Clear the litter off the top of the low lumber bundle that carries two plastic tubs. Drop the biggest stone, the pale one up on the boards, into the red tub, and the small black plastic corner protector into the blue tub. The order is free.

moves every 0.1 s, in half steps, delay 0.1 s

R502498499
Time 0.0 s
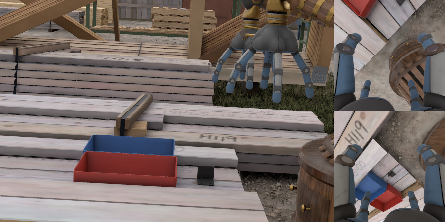C512 R576569736500600500498500400196t500390679i609500679m500609679r391500679e679504750 L578560631500600500502500600195t500610679i610500679m500390679r390500679e659522575

R498502494500502500500t500506500i494500500m500494500r506500500 L502500499
R492508490500506500500t500512500i489500500m500489500r511500500
R483522480500512500500t500511500i489500500m500489500r511500500 L501498497
R472536472500518500500t500509500i489500500m500489500r511500500
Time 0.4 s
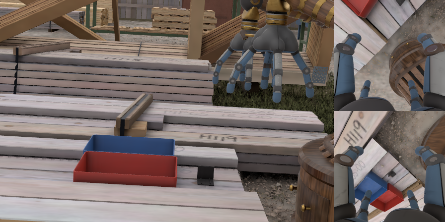C512 R575570735500600500495500400182t500399679i601500679m500601679r399500679e678505749 L578560631500600500502500600195t500610679i610500679m500390679r390500679e659522575

R462548462500524500500t500506500i489500500m500489500r511500500
R456554456503530501500t500505500i489500500m500489500r511500500
R453558453503532501500t500505500i489500500m500489500r511500500
R451560453501530502500t500507500i489500500m500489500r511500500
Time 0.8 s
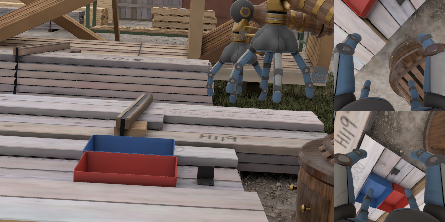C512 R565584725501600500472500404159t500408679i586500679m500586679r414500679e668513734 L578560631500600500502500600195t500610679i610500679m500390679r390500679e659522575

R450560451501530502500t500508500i489500500m500489500r511500500
R451558453503532501500t500508500i489500500m500489500r511500500
R454554456503530501500t500508500i489500500m500489500r511500500
R459548459501526504500t500509500i489500500m500489500r511500500
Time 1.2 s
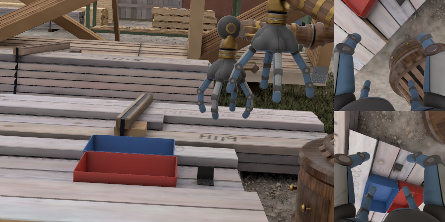C512 R554597715501600499451500413136t500418679i573500679m500573679r427500679e657519715 L578560631500600500502500600195t500610679i610500679m500390679r390500679e659522575

R463542464501524504500t500509500i488500500m500488500r512500500
R469532477503518503500t500509500i488500500m500488500r512500500e464508386
R481522481503512501500t500509500i488500500m500488500r512500500e467502376
R489518485503508501500t500511500i487500500m500487500r513500500e472496402
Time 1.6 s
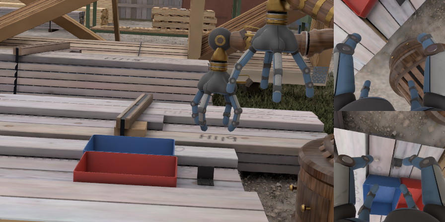C512 R549604709500600499440499420114t500428679i561500679m500561679r439500679e651521698 L578560631500600500502500600195t500610679i610500679m500390679r390500679e659522575

R486514490503508501500t500512500i487500500m500487500r513500500
R488514489503508501500t500512500i487500500m500487500r513500500
R486514490503510501500t500513500i487500500m500487500r513500500
R482520485503512501500t500513499i487500499m500487499r513500499
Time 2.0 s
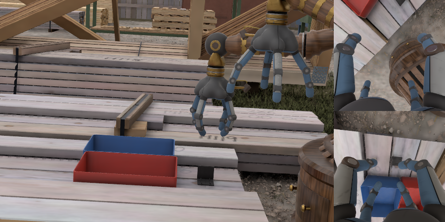C512 R546608706500600499435500424084t500443679i546500679m500546679r454500679e645520681 L578560631500600500502500600195t500610679i610500679m500390679r390500679e659521575

R476524478503514501500t500513499i488500499m500488499r513500499
R479522480502514499500t500513500i494500500m500494500r506500500
R485514486500510500500t500512500i495500500m500495500r505500500
R493506492501504502500t500511500
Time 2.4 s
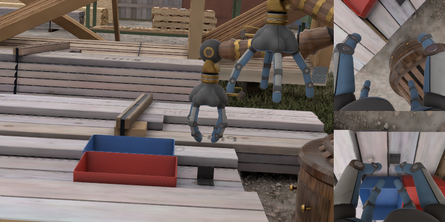C512 R541614702501600499427500431053t500461679i534500679m500534679r466500679e637517672 L578560631500600500502500600195t500610679i610500679m500390679r390500679e659522575

R499502496t500505498i488500496m500488496r512500496
Rt500502500i499500500m500499500r501500500
Rt500503499i495500498m500495498r505500498
Rt500511497i489500495m500489495r511500495
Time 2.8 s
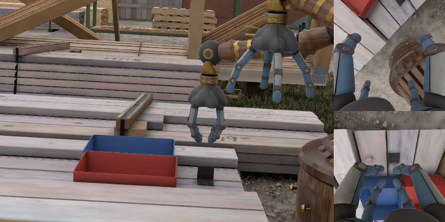C512 R541614701500600500427500432042t500467678i528500677m500528677r472500677e637517672 L578560631500600500502500600195t500610679i610500679m500390679r390500679e659522575

Rt500499500i502500500m500502500r498500500
Rt500498502i506500503m500506503r493500503
R503498501i510500504m500510504r490500504
Rt500499501
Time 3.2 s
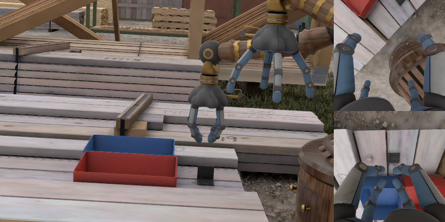C512 R541614701500600500427500432041t500468678i529500678m500529678r471500678e637517672 L578560631500600500502500600195t500610679i610500679m500390679r390500679e659522575

hold
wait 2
L500500500
R502508499e496510493 L500510500e498512501
R502526499e496526493 L502526499e498528501
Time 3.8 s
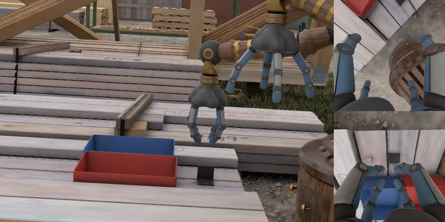C512 R541614701500600500427500432044t500468679i532500679m500532679r469500679e638517672 L578560631500600500502500600195t500610679i610500679m500390679r390500679e659522575

R502540499e495538497 L502540499e500540500
R500548500e494540500 L500548500e502542499
R500548500e494540500 L500548500e502540499
R500542500e497540499 L502542499e500540500
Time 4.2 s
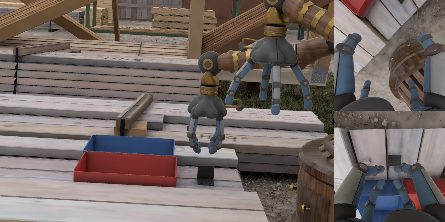C512 R541624701500600500427500432044t500468679i532500679m500532679r469500679e637524672 L578570631500600500502500600195t500610679i610500679m500390679r390500679e660529575

R499536498e498540501 L502538499e500540500
R499530498e500540500 L502532499e498540501
R500516500e502532499 L500518500e494532502
hold
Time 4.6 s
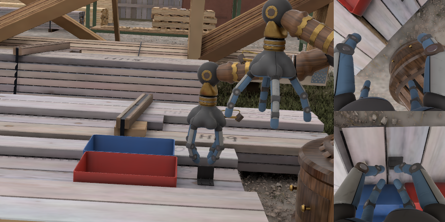C512 R541632701500600500427500432044t500468679i532500679m500532679r469500679e637535672 L578578631500600500502500600195t500610679i610500679m500390679r390500679e659539575

hold
L502498499
hold
hold
R504506501
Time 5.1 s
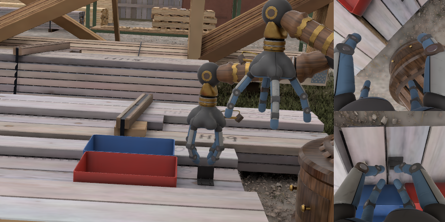C512 R541632701500600500427500432044t500468679i532500679m500532679r468500679e637535672 L578578631500600500502500600195t500610679i610500679m500390679r390500679e659540575

R507516502
R508530504
R508542504
R505546503
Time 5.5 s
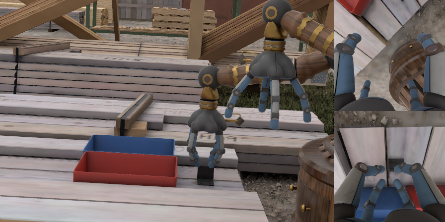C512 R542637702500600500427500432044t500468679i532500679m500532679r468500679e637535673 L578578631500600500502500600195t500610679i610500679m500390679r390500679e659540575

R503544501t500501500i499500500m500499500r501500500
R500536500t500505500i495500500m500495500r505500500
R499524498
R499510498t500505500i495500500m500495500r505500500
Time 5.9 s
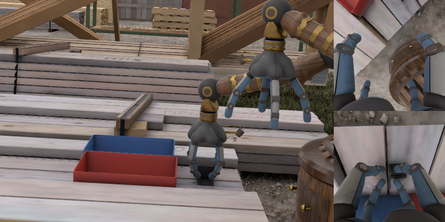C512 R543646702500600500427500432042t500470679i531500679m500531679r470500679e634534673 L578578631500600500502500600195t500610679i610500679m500390679r390500679e659540575

Rt500505500i495500500m500495500r505500500
Rt500505500i495500500m500495500r505500500
Rt500505500i495500500m500495500r505500500
Rt500505500i495500500m500495500r505500500
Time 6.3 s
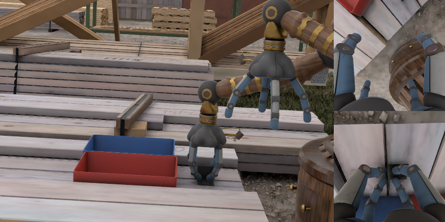C512 R542647702500600500427500432027t500477679i524500679m500524679r476500679e633534673 L578578631500600500502500600195t500610679i610500679m500390679r390500679e659540575

Rt500505500i496500500m500495500r505500500
Rt500505500i496500500m500495500r506500500
Rt500505500i496500500m500495500r506500500
Rt500505500i496500500m500496500r506500499
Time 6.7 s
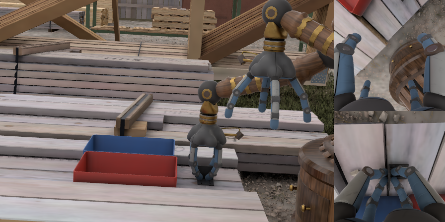C512 R542647702500600500427500432017t500482679i519500678m500519679r481500679e633534673 L578578631500600500502500600195t500610679i610500679m500390679r390500679e659540575

Ri496500500m500496500r506500499
Rt500500499i496500500m500498500r504500499
Rt500502499i499500500r502500499
Rt500507496i493500496m500492496r508500495
R504498501t500512494i487500492m500486492r515501491
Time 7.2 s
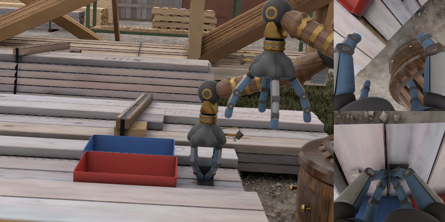C512 R542647702500600500427500432011t500485679i515500679m500515679r486500680e633534673 L578578631500600500502500600195t500610679i610500679m500390679r390500679e659540575

R504490501t500513492i484500489m499483489r518501489
R502480499501500502500t500512493i485499490r516501490e516504499
R500474500502500506500t500511494i486498491m498485491e523506501
R502464499502500506500
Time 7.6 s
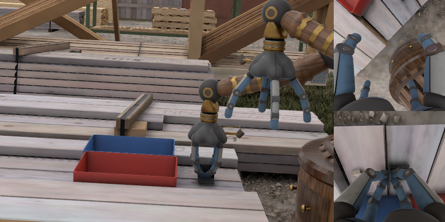C512 R543644702498600500427499432005t500488678i513501677m501513677r489499678e637535673 L578578631500600500502500600195t500610679i610500679m500390679r390500679e659540575

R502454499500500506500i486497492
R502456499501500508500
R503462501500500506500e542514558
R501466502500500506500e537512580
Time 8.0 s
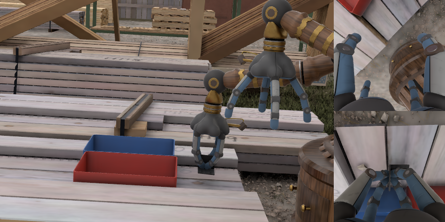C512 R542635702493600502427496432005t500488678i513501677m501513677r489499678e647538682 L578578631500600500502500600195t500610679i610500679m500390679r390500679e659540575

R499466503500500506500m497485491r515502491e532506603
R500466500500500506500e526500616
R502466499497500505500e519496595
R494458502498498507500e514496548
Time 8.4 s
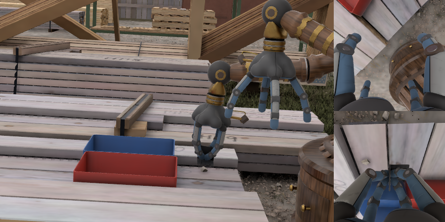C512 R542629702489599503427494432005t500488678i513501677m501513677r489499678e652539700 L578578631500600500502500600195t500610679i610500679m500390679r390500679e659540575

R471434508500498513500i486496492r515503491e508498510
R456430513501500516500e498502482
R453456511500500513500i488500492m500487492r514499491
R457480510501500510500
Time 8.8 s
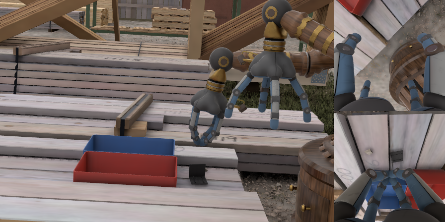C512 R534615704479598503429487431001t500490677i511500676m500511676r490500677e652539700 L578578631500600500502500600195t500610679i610500679m500390679r390500679e659540575

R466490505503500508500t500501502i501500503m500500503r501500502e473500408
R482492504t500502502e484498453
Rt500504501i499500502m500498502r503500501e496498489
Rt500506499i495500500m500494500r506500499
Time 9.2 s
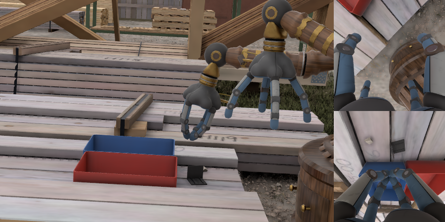C512 R528613705475597503429484431004t500489680i513500679m500512680r488500680e649539688 L578578631500600500502500600195t500610679i610500679m500390679r390500679e659540575

R502498499500500500500t500504499i496500500m500495499r504500499
R504506499499498498500t500495498i502500499m500503498r497499498
R508518497500494494500t500494496i508500498m500510498r491499498
R513536496499486485500t500485498i514500499m500514498r486500498
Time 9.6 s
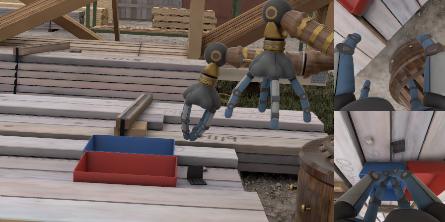C512 R529614705476597503430485430004t500488681i513500680m500512681r488500681e648539688 L578578631500600500502500600195t500610679i610500679m500390679r390500679e659539575

R518552490499480479500t500481500i518500500m500518500r482500500
R518558490501478477500t500486500
R518556492503478476500t500493500i508500500
R515544493503482482500
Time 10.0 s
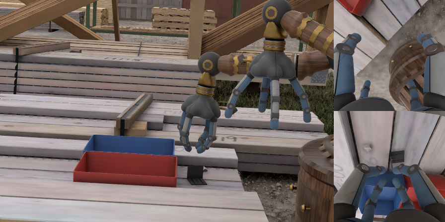C512 R533625703490599500438493421039t500470679i529500679m500529679r471500679e638536676 L578578631500600500502500600195t500610679i610500679m500390679r390500679e659539575

R511528494501488489500
R508512497500494494500
R501502497
hold
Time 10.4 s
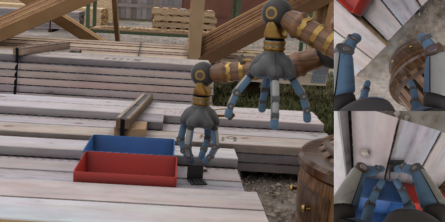C512 R535632702500600500446499416044t500468679i532500679m500532679r468500679e631534673 L578578631500600500502500600195t500610679i610500679m500390679r390500679e659539575

hold
R503500501
R504508501500502500500
R504520499502504499500
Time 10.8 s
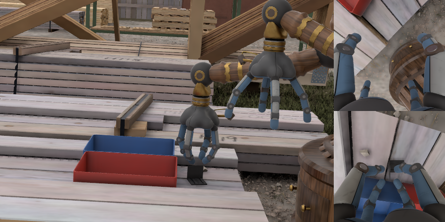C512 R535633703500600500446500416044t500468679i532500679m500532679r468500679e631534673 L578578631500600500502500600195t500610679i610500679m500390679r390500679e659539575

R504532499
R504542499500502500500e483494493
R502546499e479492494
R501542497t500503500i497500500m500497500r503500500e480492498
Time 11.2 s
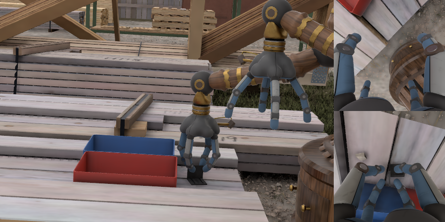C512 R536642702501600500444500417044t500468679i532500679m500532679r468500679e628533673 L578578631500600500502500600195t500610679i610500679m500390679r390500679e659540575

R502530499t500505500i495500500m500494500r506500500
R500518500t500505500
R500508500t500505500i495500500m500494500r506500500
Rt500505500i495500500m499495500r506500500
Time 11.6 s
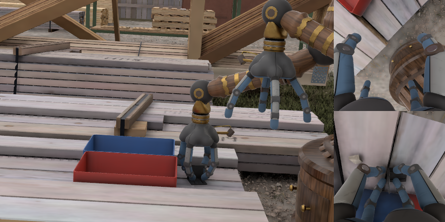C512 R536647702500600500444500417034t500473679i528500679m501526679r473500679e625532673 L578578631500600500502500600195t500610679i610500679m500390679r390500679e659539575

Rt500505500i495500500m499495500r506500500
Rt500505500i495500500m500495500r506500499
Rt500505500i495500500m500495500r506500499
Rt500505500i495500500m500495500r506500500
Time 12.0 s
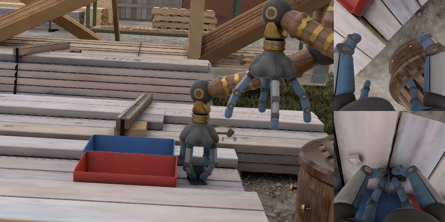C512 R536647702500600500444500417020t500480679i521500679m500520679r481500679e625532673 L578578631500600500502500600195t500610679i610500679m500390679r390500679e659539575

Rt500505500i495500500m500496500r505500500
Rt500503500i496500500m500496500r505500500
Rt500500499i496500500m500496500r501500499
Ri496500500m500496500
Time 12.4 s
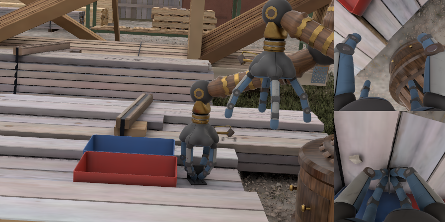C512 R536647702500600500444500417013t500483680i516500678m500515678r484500680e625532673 L578578631500600500502500600195t500610679i610500679m500390679r390500679e659539575

Ri496500500m500501500
Ri496500500
Ri501500500m500499500r501501499
Rt500505498i495500497m500492496r508501496
Rt500509495i489499493m500485493r515500492
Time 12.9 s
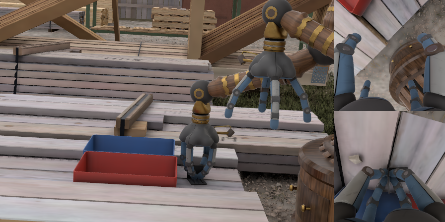C512 R536647702500600500444500417013t500482679i512500678m500515678r483500679e625532673 L578578631500600500502500600195t500610679i610500679m500390679r390500679e659539575

Rt500512493i484500490m500483490r518500489
Rr516501491
Rt500509495r514503492
Ri485500491
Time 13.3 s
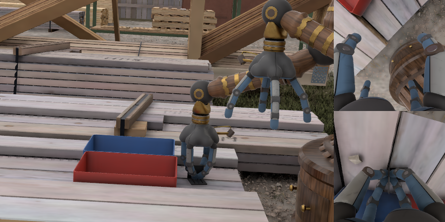C512 R536647702500600500444500417007t500485677i511500677m500511677r488498677e625532673 L578578631500600500502500600195t500610679i610500679m500390679r390500679e659539575

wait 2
R500490500
R500480500i485499491r513504493
R500472500
R502464499501500502500
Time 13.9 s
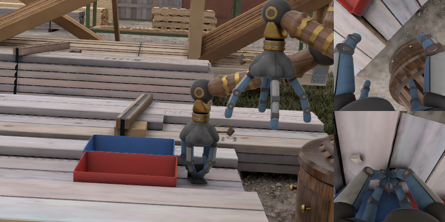C512 R536645702500600500444500417007t500485677i511500677m500511677r488498677e626532673 L578578631500600500502500600195t500610679i610500679m500390679r390500679e659539575

R502444499
R500424500e527508499
R500408500e525506498
R496400499498500501500r512505493e516504497
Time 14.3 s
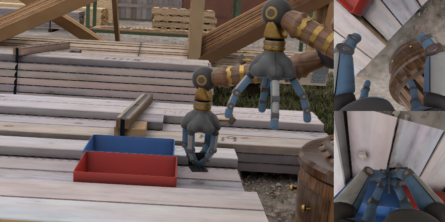C512 R536633702499600501444500417007t500485677i511500677m501511677r488498677e633534674 L578578631500600500502500600195t500610679i610500679m500390679r390500679e659540575

R470410504e477490480
R441430507500500500500e430472462
R421460509e403460461
R409484511501500502500e392452473
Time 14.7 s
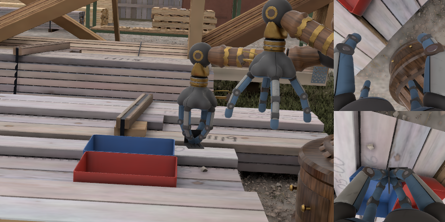C512 R527614703498600500444499417007t500485677i511500677m501511677r488498677e623530668 L578578631500600500502500600195t500610679i610500679m500390679r390500679e659540575

R401496514
R396500511
R405518513501500504500i485498491r512506493
R423542511
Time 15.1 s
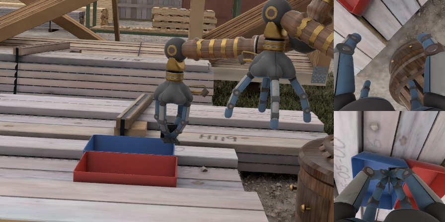C512 R509614705498600500445499417007t500485677i511500677m501511677r488498677e604521668 L578578631500600500502500600195t500610679i610500679m500390679r390500679e659539575

R454558507
R482558502t501507496i487498492m500487492r510504494
R497546499t500503499i494499497m500494497r504502498
R499528498t500499500i501500500m500501500r499500500
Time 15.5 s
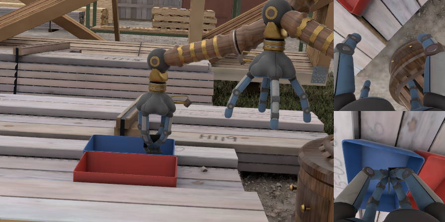C512 R498625707498600500445499417007t500485677i511500677m501511677r488498677e590513677 L578578631500600500502500600195t500610679i610500679m500390679r390500679e659539575

R500512500t500499500i501500500m500501500r499500500
R502504499t500498500i501500500m500502500r498501500
Rt500498500i502500500r498501500
Rt500495500i505499500m499505500r494501500
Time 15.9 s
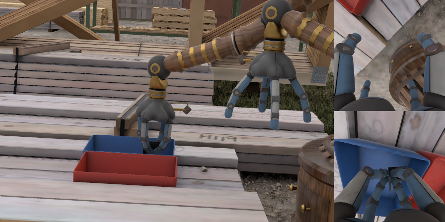C512 R497629707497600500445498417011t500483678i514500678m501514678r486497677e589513679 L578578631500600500502500600195t500610679i610500679m500390679r390500679e659539575

Rt500493500i509499500m499509500r492502501
Rt500495501
Rt500498501i505500501m500505501
R503492501t500496501i506500501m500506501r494501501
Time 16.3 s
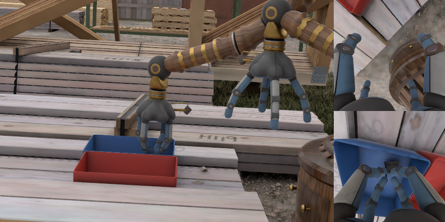C512 R497629707496600500445498417025t500477678i521500678m500521678r479499678e589513679 L578578631500600500502500600195t500610679i610500679m500390679r390500679e659539575

R504482501500502500500t500490501i510500501m500511501r489500501
R515470506500506500500t500485500i515500500m500515500r485500500e517510475
R539462516500510500500t500488500i514500500m500514500r486500500e541526465
R566466528501512497500r491500500e563540468
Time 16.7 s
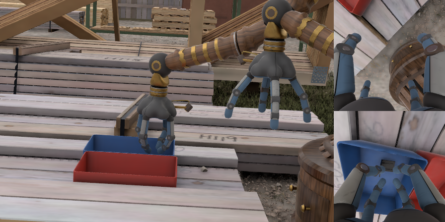C512 R500625708496600500442498419049t500465679i533500679m500533678r467500679e595516673 L578578631500600500502500600195t500610679i610500679m500390679r390500679e659539575

R589480538501512496500e575546484
R599492543499514496500t500499500e578546495
R601498544499514496500e580544505
R599506545499514496500e578540512
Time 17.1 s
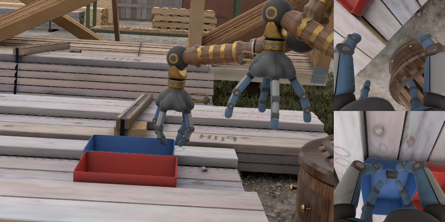C512 R519621716498600501434499425060t500461679i540500679m500540679r460500679e613527671 L578578631500600500502500600195t500610679i610500679m500390679r390500679e659540575

R597522544499516496500e572534520
R584544537499514496500e561526526
R562568528e536516526
R539580516e508506518
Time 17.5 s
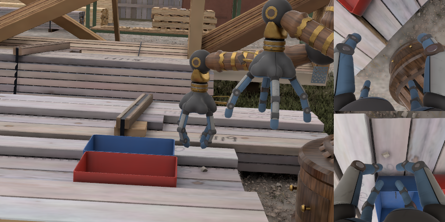C512 R536626724499600501427500431060t500460679i540500679m500540679r460500679e626532675 L578578631500600500502500600195t500610679i610500679m500390679r390500679e659540575

R518574509e487498511
R505556503e479494507
R502536499
R500520500
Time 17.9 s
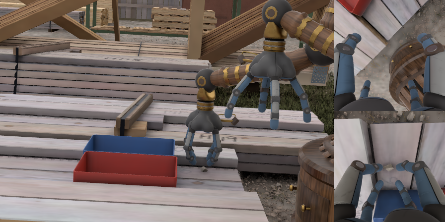C512 R541643727500600500427500432060t500460679i540500679m500540679r460500679e624532678 L578578631500600500502500600195t500610679i610500679m500390679r390500679e659540575

hold
hold
hold
hold
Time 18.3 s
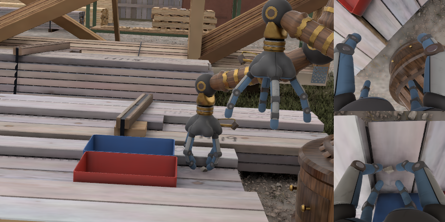C512 R541645727500600500427500432060t500460679i540500679m500540679r460500679e623532679 L578578631500600500502500600195t500610679i610500679m500390679r390500679e659540575

R501500497t500503500i497500500m500497500r503500500
R503504495t500503499i495500499m500496499r505500499
R503506495t500502500i498500500m500498500r503500500
R503508495t500504500i496500500m500496500r505500500
R503508495i496500501
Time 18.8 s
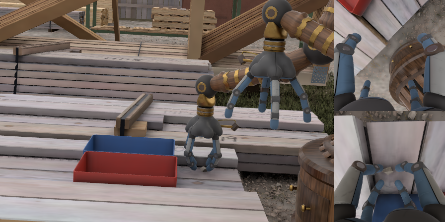C512 R541646726500600500427500432055t500463678i537500678m500537678r464500679e624532679 L578578631500600500502500600195t500610679i610500679m500390679r390500679e659540575

R503508495t500504500m500496500r505500500
R501508497t500504500i496500500m500496500
R502508499t500503499i496500498m500496499r504500498
R500498500t500507497i489501495m500490496r510500495
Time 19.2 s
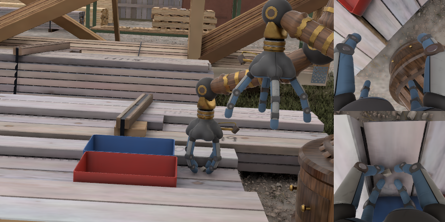C512 R542648725500600500427500432045t500468679i533499679m500532678r469500679e623532679 L578578631500600500502500600195t500610679i610500679m500390679r390500679e659540575

Rt500510495i483501493m500485493r516500493
Rt500510496i485500494m500486494r515500494
Ri491500496r509500496
Ri496500499r504500499
